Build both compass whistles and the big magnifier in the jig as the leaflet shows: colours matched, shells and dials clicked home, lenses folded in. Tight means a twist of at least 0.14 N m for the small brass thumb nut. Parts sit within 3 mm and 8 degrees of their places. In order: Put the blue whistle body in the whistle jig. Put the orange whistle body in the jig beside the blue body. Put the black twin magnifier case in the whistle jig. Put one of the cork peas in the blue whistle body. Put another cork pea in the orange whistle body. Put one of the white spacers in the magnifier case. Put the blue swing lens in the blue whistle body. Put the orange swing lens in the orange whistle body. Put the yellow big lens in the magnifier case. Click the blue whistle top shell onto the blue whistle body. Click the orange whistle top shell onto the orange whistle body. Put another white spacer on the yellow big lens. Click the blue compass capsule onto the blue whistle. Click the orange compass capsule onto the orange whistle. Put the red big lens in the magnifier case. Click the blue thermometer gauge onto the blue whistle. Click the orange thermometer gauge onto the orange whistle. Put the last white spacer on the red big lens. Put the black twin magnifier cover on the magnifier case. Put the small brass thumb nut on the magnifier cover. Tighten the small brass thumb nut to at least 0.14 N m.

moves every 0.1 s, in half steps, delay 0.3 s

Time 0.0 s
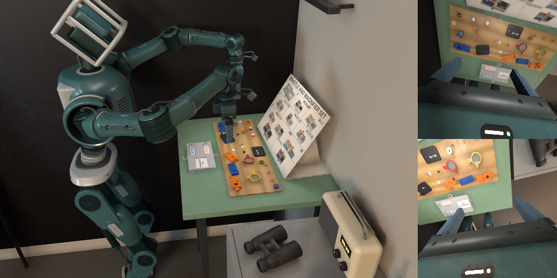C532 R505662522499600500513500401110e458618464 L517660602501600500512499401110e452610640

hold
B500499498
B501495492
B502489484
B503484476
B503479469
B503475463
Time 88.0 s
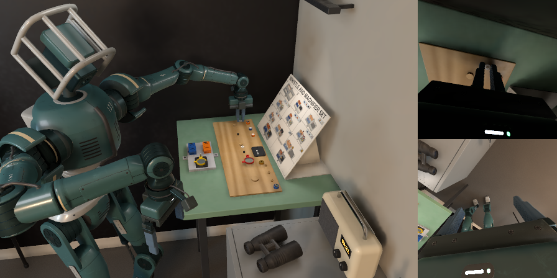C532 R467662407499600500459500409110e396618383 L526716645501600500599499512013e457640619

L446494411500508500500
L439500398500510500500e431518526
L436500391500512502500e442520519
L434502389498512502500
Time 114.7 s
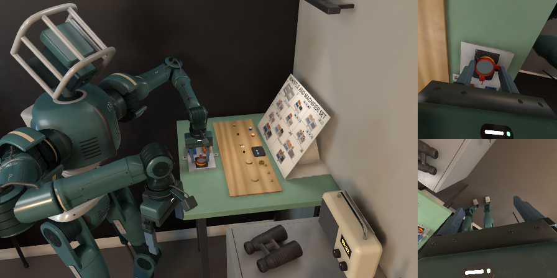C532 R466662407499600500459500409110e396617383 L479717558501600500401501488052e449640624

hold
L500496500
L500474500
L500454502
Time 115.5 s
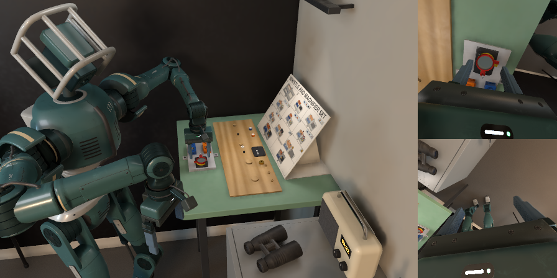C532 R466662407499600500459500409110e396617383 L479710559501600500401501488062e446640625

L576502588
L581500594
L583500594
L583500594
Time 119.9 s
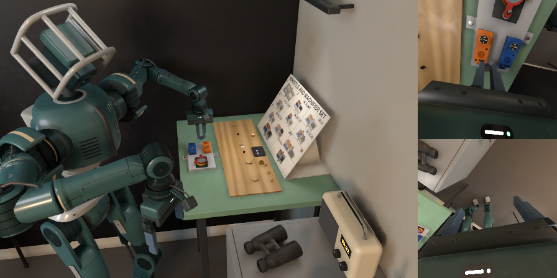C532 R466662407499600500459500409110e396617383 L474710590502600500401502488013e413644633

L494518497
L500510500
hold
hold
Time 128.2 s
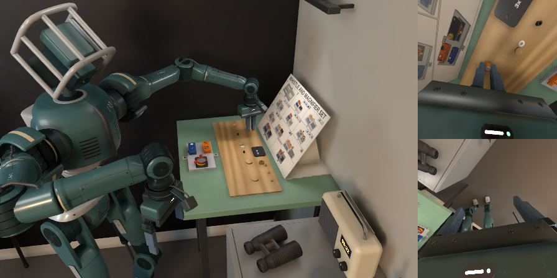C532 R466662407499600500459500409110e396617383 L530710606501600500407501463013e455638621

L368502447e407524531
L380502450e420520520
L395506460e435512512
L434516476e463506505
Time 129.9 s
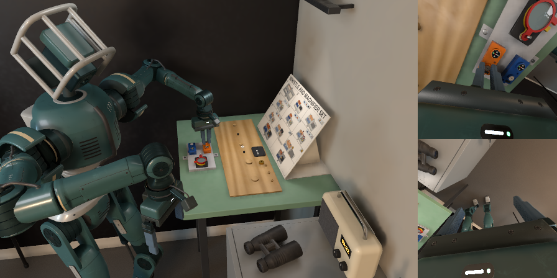C532 R466662407499600500459500409110e396617383 L485715589501600500407501463013e425644632

L498532502
L498532502
L500528502
L500518502
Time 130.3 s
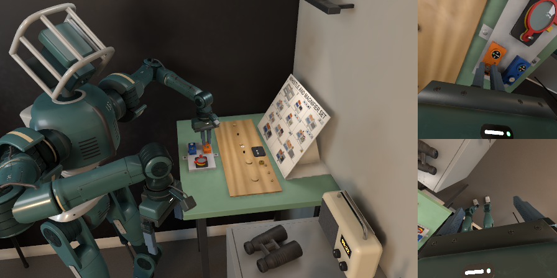C532 R466662407500600501459500409110e396617383 L485716589502600500407501463014e425643632

L500508502
L500502502
L500496502
hold
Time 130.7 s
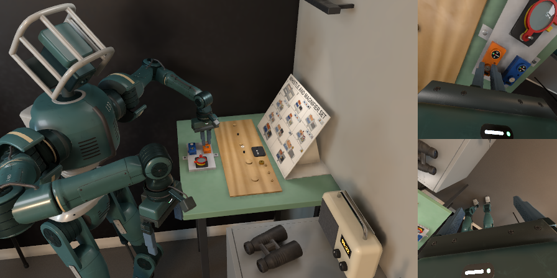C532 R466662407499600500459500409110e396618383 L485716589501600499407501463015e425643632

L500496500
hold
hold
hold
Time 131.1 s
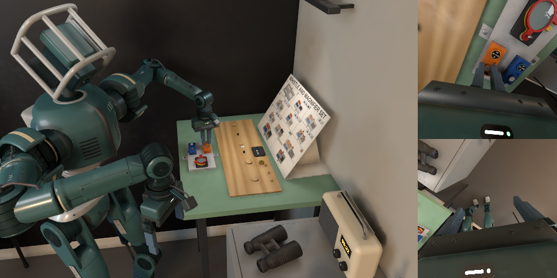C532 R466662407499600500459500409110e396617383 L485715589501600499407500463015e424643632

L500502500500500500512
L500504498
hold
hold
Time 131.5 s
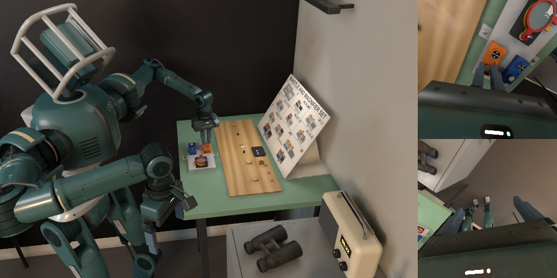C532 R466662407499600500459500409110e396617383 L485715589501600499407500463017e424643632

hold
L500498500
L500488502e498508498
L506478501
L532480499
L564486498
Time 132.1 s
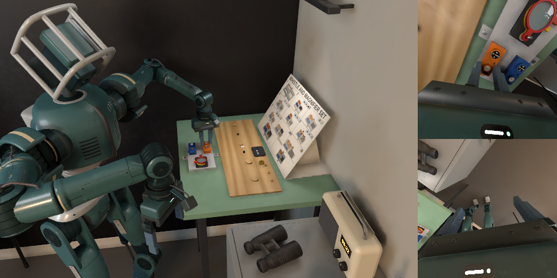C532 R466662407499600500459500409110e396617383 L485715589501600499407500463027e424644632

L593494497
L609500496
L613506497502500500500
L611510498
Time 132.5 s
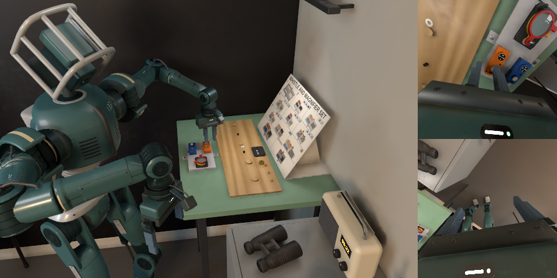C532 R466662407499600500459500409110e396617383 L494711588501600499407500463027e435642629

L593520499
L566526498
L536518499
hold
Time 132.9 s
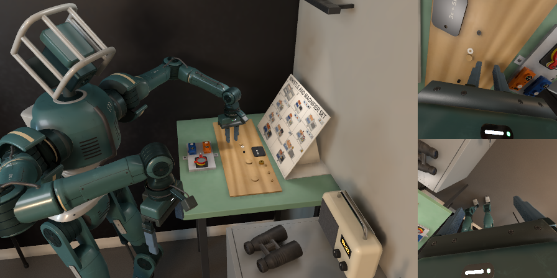C532 R466662407499600500459500409110e396617383 L518713588500600500407500463027e456638620

L500502502
hold
L500502500
L500510500
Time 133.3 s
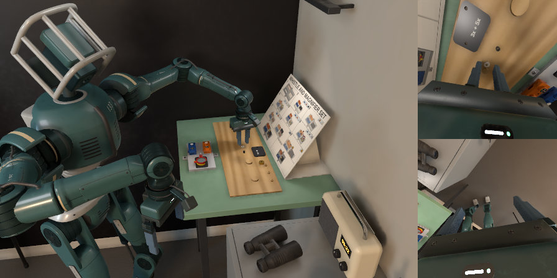C532 R466662407499600500459500409110e396617383 L525716587500600500407500463027e460638617

L500520502
L500522502
L500518500
L500512500500500498500e504496498
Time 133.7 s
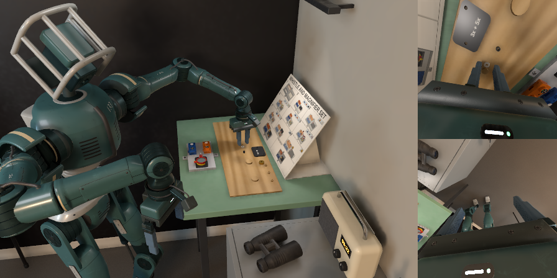C532 R466662407499600500459500409110e396617383 L525717587500600500407500463027e460639617

hold
hold
L500502500
hold
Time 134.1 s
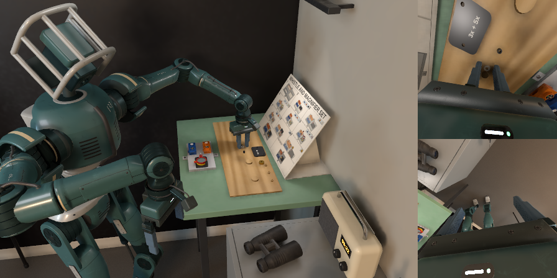C532 R467662407499600500459500409110e396617383 L525721588501600500407501463027e461638616

hold
L500500500500500500497
hold
L500500500500500500497
hold
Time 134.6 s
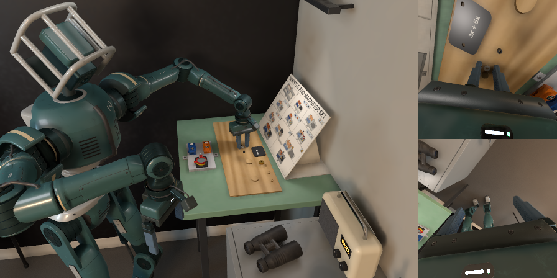C532 R466662407499600500459500409110e396617383 L525721588501600500407501463024e461638616

L500500500500500500497
hold
L500500500500500500497
hold
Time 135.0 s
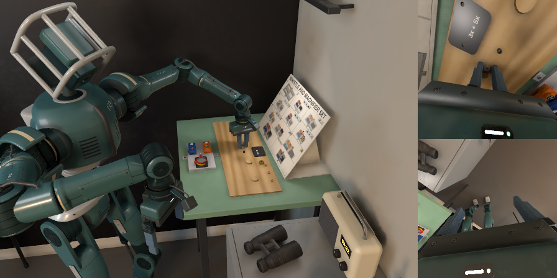C532 R466662407499600500459500409110e396617383 L525721588501600500407501463018e461638616

L500500500500500500497
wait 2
L500500500500500500497
L498484500
L492454495
L467442483500506500500
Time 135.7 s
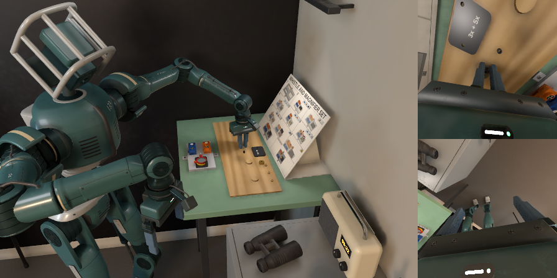C532 R466662407499600500459500409110e396617383 L525721588501600500407501463013e461638616

L429450465500512500500
L398470452500516502500
L385488445500518502500e443514531
L379498442500520502500e445516525
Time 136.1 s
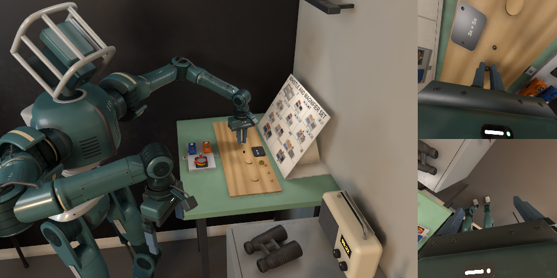C532 R466662407499600500459500409110e396617383 L520711585501600500406501466013e454638621

L379502442500520502500e452516518
L390504447500518502500
L415510460500514502500
L448514475500510502500
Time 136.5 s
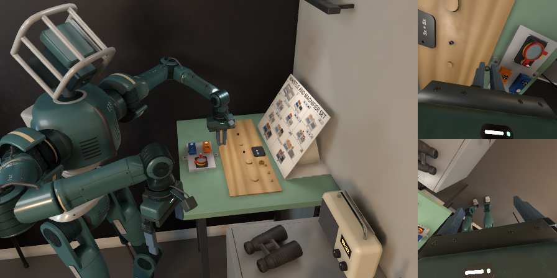C532 R466662407499600500459500409110e396617383 L495709573501600500402501479013e442641627

L477510488
L494506497
hold
hold
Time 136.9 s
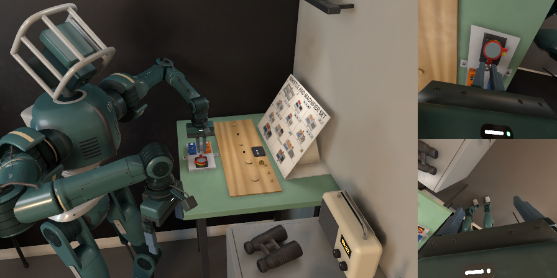C532 R466662407499600500459500409110e396617383 L479711566501600500401501489013e440641628

hold
L500502500498500500500
L500504500
L500506500
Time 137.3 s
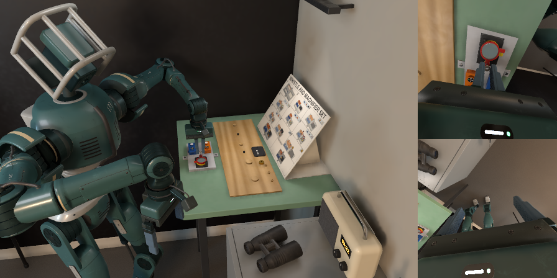C532 R466662407499600500459500409110e396617383 L479711566500600500401501489013e440641628

L500508500
L500514500
L500520500
L500516500
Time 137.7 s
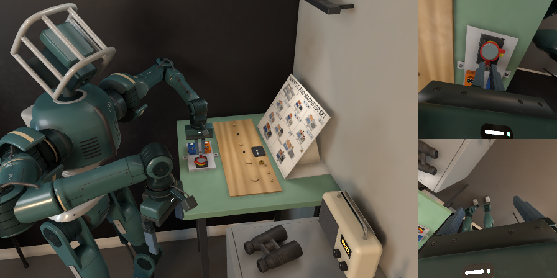C532 R466662407499600500459500409110e396617383 L479712565501600499401500489013e440641628

L500508500
hold
hold
L500498500500500500540
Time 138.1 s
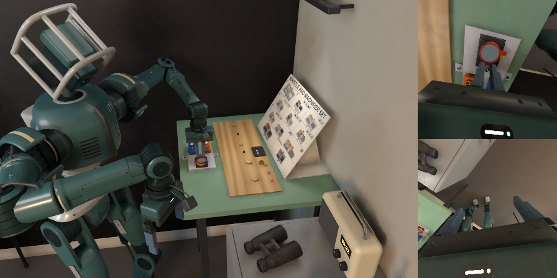C532 R466662407499600500459500409110e396617383 L479716565501600499401500489013e441641628

L500498500500500500540
L500498500500500500540
L500500500500500500538
hold
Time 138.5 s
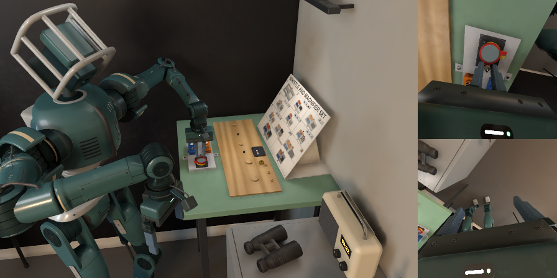C532 R466662407499600500459500409110e396617383 L479715565501600499401500489027e441641628

L500498500
L500480500
L504464500
L522470504
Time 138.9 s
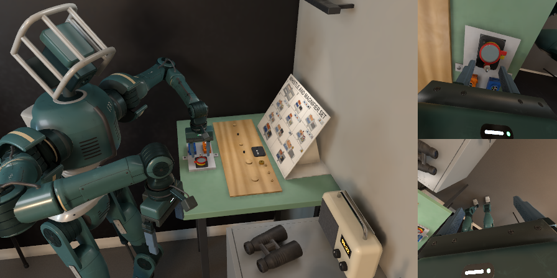C532 R466662407499600500459500409110e396617383 L479715565501600500401500489063e441641628

L545482508
L577494515
L605498520
L617500521
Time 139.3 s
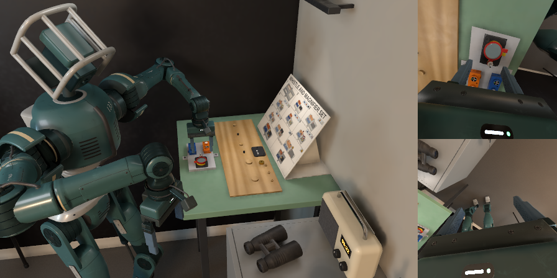C532 R466662407499600500459500409110e396617383 L484709566501600499401500489065e441641627

L621500522
L620500524
L618502523e567484450
L620506524e570482440
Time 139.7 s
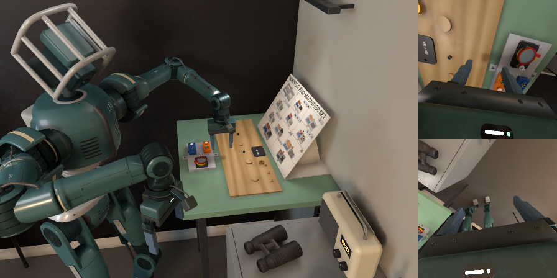C532 R466662407499600500459500409110e396617383 L509709571500600499401500489065e454638621

L612514523
L585528516
L555540511
L527530507502500498500
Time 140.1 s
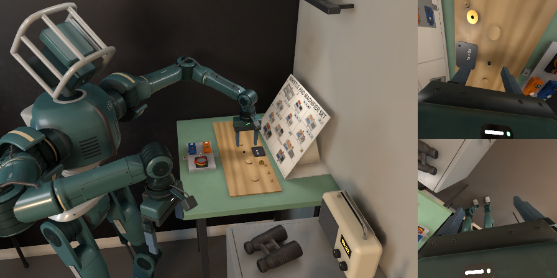C532 R466662407499600500459500409110e396617383 L534710576500600499401500489065e469635609

hold
hold
hold
hold
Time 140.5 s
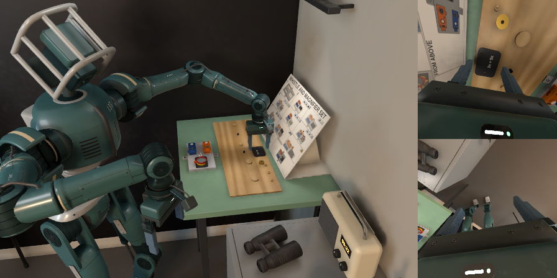C532 R466662407499600500459500409110e396617383 L542716577500600500401500489065e475638602

hold
L500512502500498500500
L500524502
L500524502
L502516500
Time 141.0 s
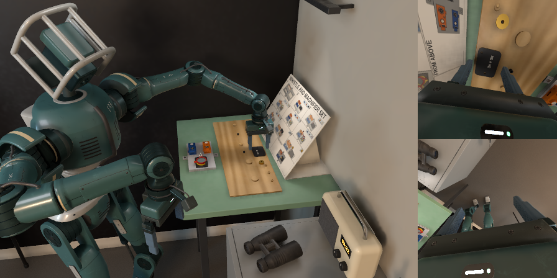C532 R466662407499600500459500409110e396617383 L542716577501600500401501488065e475638603

hold
L500502498
hold
hold
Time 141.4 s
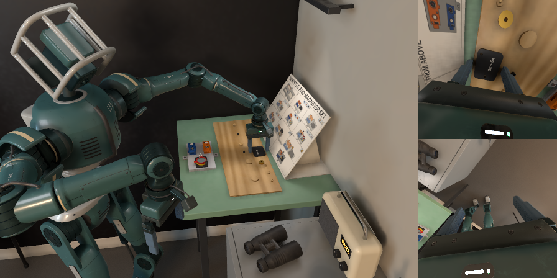C532 R466662407499600500459500409110e396617383 L542720577500600500401500488065e475639602

L500500502500500500460
L500500500500500500460
L500500500500500500460
L500500500500500500460
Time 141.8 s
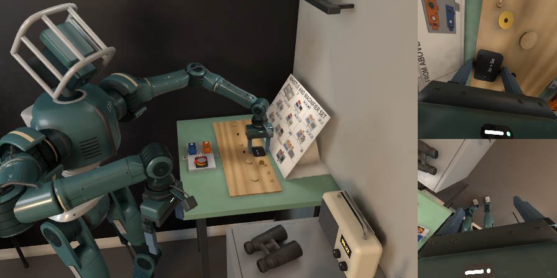C532 R466662407499600500459500409110e396617383 L542721577500600500401500488061e475639602

L500494500500500500490
L494468497500500500490
L482442494500500500490
L449444485
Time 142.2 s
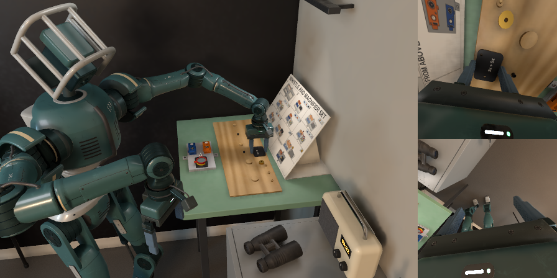C532 R466662407499600500459500409110e396617383 L542720577500600500401500488051e475639602

L412460476
L386480469
L373496464
L369502461
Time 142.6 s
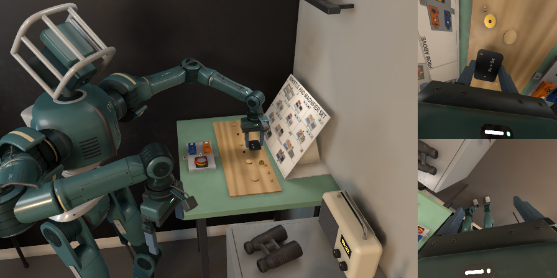C532 R466662407499600500459500409110e396617383 L531709574501600500401501488051e467636611

L365502461
L367502461
L373502462
L400508470
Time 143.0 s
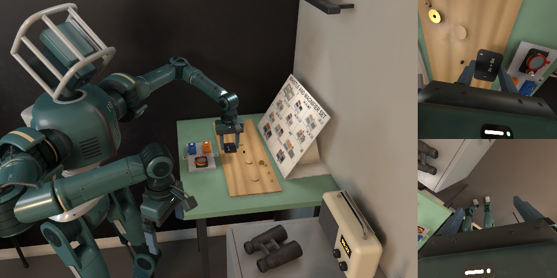C532 R466662407499600500459500409110e396617383 L503709566502600500401502488051e453638622

L431512481
L465512491
L488508497
L498504500500502502500
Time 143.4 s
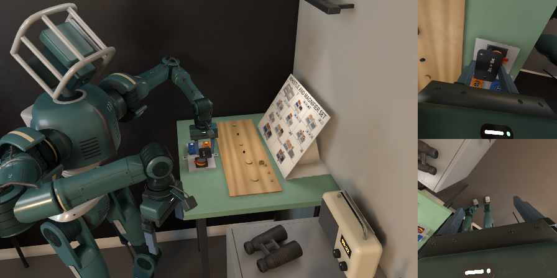C532 R466662407499600500459500409110e396617383 L481710560501600500401501488051e446640625

hold
hold
L502502500500498498500
L502504500
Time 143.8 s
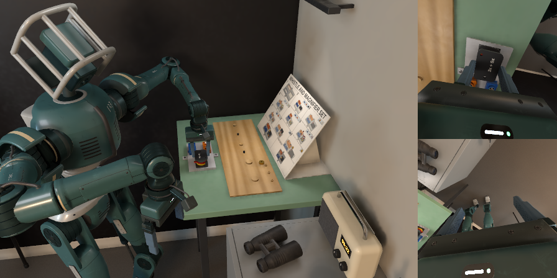C532 R466662407499600500459500409110e396617383 L480711560500600500401500488051e447640625

L500506502
L500506500
L500512500
L500518500
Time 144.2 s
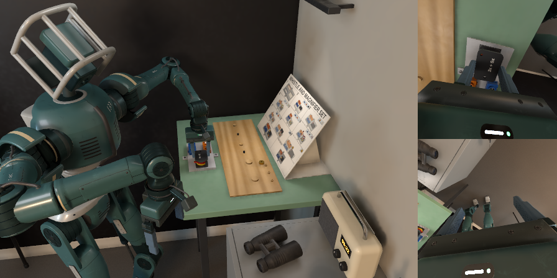C532 R466662407499600500459500409110e396617383 L480712560501600500401501488051e446640625

L500514500
L500508500
hold
hold
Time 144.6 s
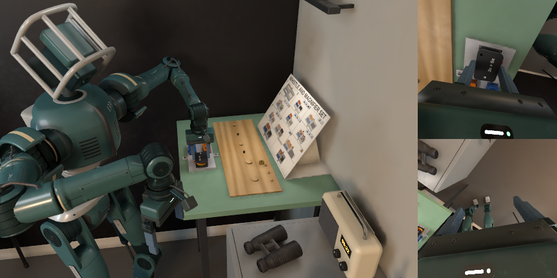C532 R466662407499600500459500409110e396617383 L480715560501600500401501488051e447640625

L500502500500500500500
hold
L500502500500500500510
hold
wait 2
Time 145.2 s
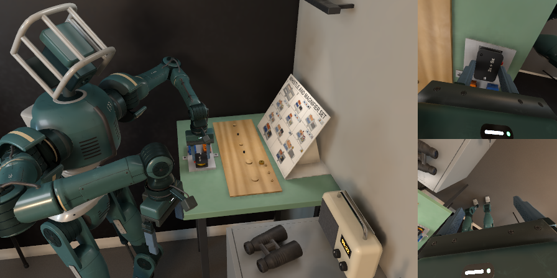C532 R466662407499600500459500409110e396617383 L480715560501600499401501488054e447640625

L500496500
L500482500
L502468500500498500500
L520470498500490500500
L545480496500478500500
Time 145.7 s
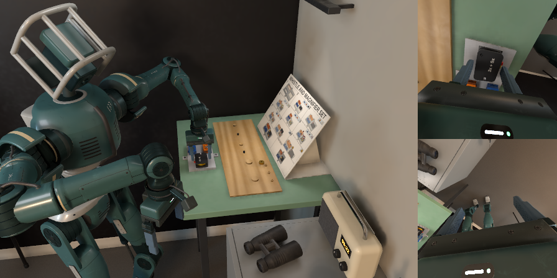C532 R466662407499600500459500409110e396617383 L480714560501600500401501488061e447640625

L579492495500462502500
L605500494500450502500
L617500491500444500500
L617500491500442498500
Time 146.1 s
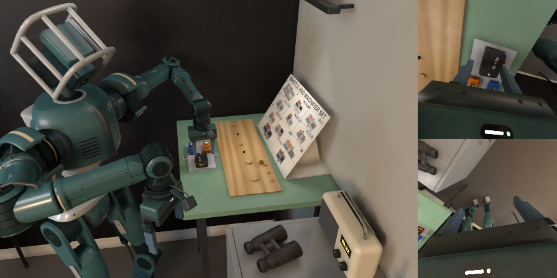C532 R466662407499600500459500409110e396617383 L487709559501600500403501476061e451639623

Re500500500 L621500491500440498500e566488444
L619502493500442500500
L619506491500442500500
L609516492500446498500
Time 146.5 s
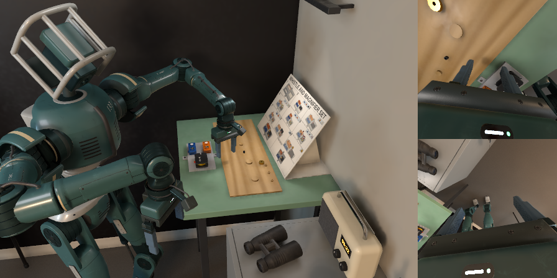C532 R466662407499600500459500409110e396617383 L512709557500600500422500437061e466637612

L587528494500458498500
L555538497500474498500
L526528500500486498500
hold
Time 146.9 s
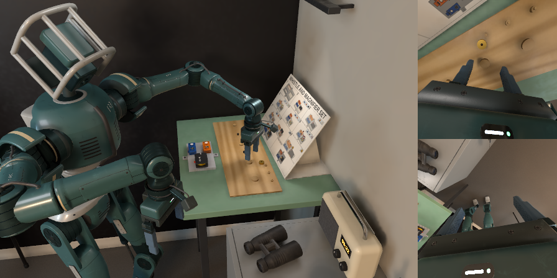C532 R466662407499600500459500409110e396617383 L537711555500600499455499411061e479638597

hold
L500500500
hold
L500504500502502500473
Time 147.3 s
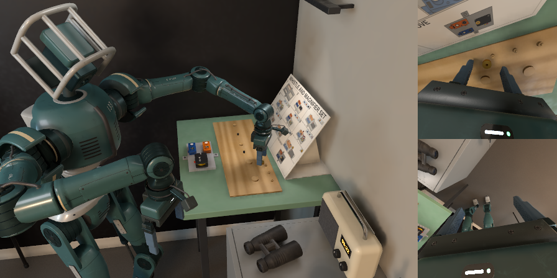C532 R466662407499600500459500409110e396617383 L542715555500600499463499407061e480640594

L500512502
L502522502
L502522502500502500500
L500514500
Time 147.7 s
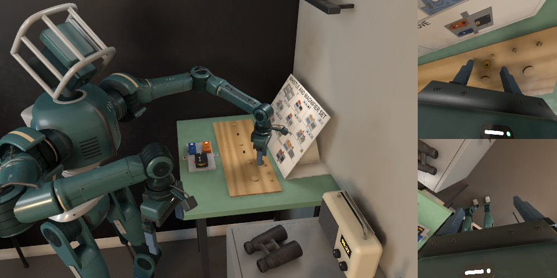C532 R466662407499600500459500409110e396617383 L542716555501600500462500407054e481641593

L500506500
hold
hold
L500500500500500500483
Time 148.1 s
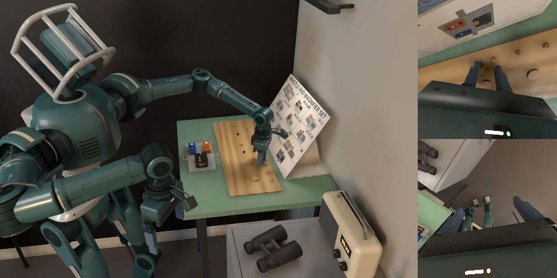C532 R466662407499600500459500409110e396617383 L542720555501600500461500408034e481642593

hold
hold
hold
hold
hold
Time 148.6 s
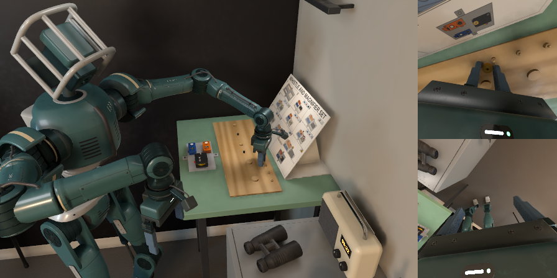C532 R466662407499600500459500409110e396617383 L543720555501600500462500408021e481642593

L498494500e500492502
L496466502500498500500e497480508
L488440503500494500500e490472523
L453444506500478500500
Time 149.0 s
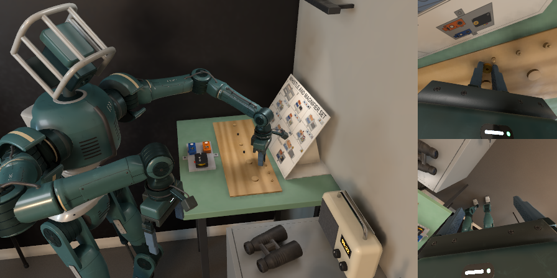C532 R466662407499600500459500409110e396618383 L542720555501600500462500408020e481641593

L414466514500460500500
L386482519500446500500
L367494522500438502500
L361500523500434502500
